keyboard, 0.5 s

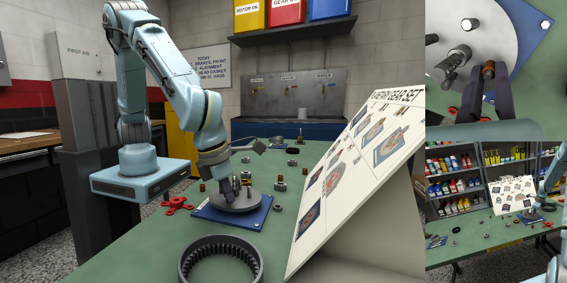R 29 207 430, 29 96 8, 25 0 -97, 14. Camera 256, -1 20 98, 100 3 0

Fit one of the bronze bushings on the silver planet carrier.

> z15
